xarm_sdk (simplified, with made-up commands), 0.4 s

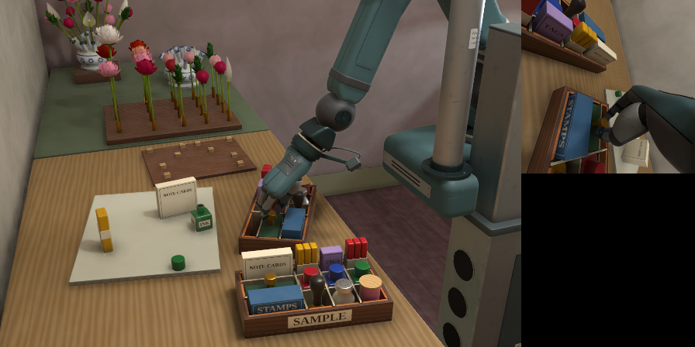R 73 469 69, 35 16 -92, -45 89 -2, 6, tips 16 32 124, 16 63 125, 7 44 66. Base. Camera -868 775 637, 86 -26 -44, -30 -95 -2
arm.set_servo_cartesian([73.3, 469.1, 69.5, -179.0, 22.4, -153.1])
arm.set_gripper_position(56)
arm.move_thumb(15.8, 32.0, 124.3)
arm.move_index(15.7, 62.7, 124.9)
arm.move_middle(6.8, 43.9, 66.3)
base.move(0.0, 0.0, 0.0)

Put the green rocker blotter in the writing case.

arm.set_servo_cartesian([74.0, 469.2, 63.2, -179.0, 22.4, -153.1])
arm.set_gripper_position(0)
arm.move_thumb(15.9, 37.8, 122.7)
arm.move_index(16.4, 57.2, 123.4)
arm.move_middle(6.8, 43.9, 66.2)
